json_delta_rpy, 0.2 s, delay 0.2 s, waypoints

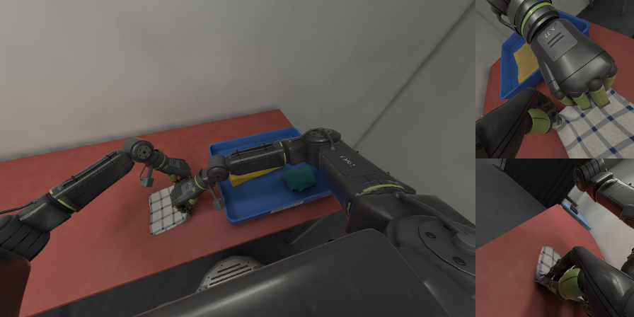R 364 93 41, 1 20 -98, -1 98 20, 0, tips 15 35 125, 23 50 125, 5 51 125, -13 49 123, -28 48 110. L 468 99 40, 0 20 -98, -1 98 20, 0, tips 17 -46 125, 20 -60 125, 4 -56 126, -13 -50 122, -28 -53 109. Base. Camera 96 -22 607, 59 -19 -78, -30 -96 0

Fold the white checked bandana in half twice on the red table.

{"right": {"position": {"x": 0.1, "y": 2.6, "z": 14.4}, "rotation": {"roll": 13.6, "pitch": -0.2, "yaw": 0.0}, "thumb": {"thumb_x": 2.6, "thumb_y": 23.1, "thumb_z": -8.8}, "index": {"index_x": -2.4, "index_y": -10.9, "index_z": -4.9}, "middle": {"middle_x": 0.3, "middle_y": -4.5, "middle_z": -2.7}, "ring": {"ring_x": 0.8, "ring_y": -1.8, "ring_z": -1.2}, "little": {"little_x": 0.1, "little_y": 0.0, "little_z": 0.0}}, "left": {"position": {"x": 1.0, "y": 4.3, "z": 15.8}, "rotation": {"roll": 13.3, "pitch": 0.3, "yaw": -0.1}, "grip": 0.01, "thumb": {"thumb_x": 0.6, "thumb_y": -20.5, "thumb_z": -9.0}, "index": {"index_x": -0.2, "index_y": 11.6, "index_z": -4.0}, "middle": {"middle_x": 0.4, "middle_y": 6.6, "middle_z": -3.3}, "ring": {"ring_x": 0.0, "ring_y": -0.7, "ring_z": 0.1}, "little": {"little_x": 0.0, "little_y": 0.7, "little_z": 0.0}}, "base": {"forward": 0.1, "left": 0.0, "turn_left": 0.0}}
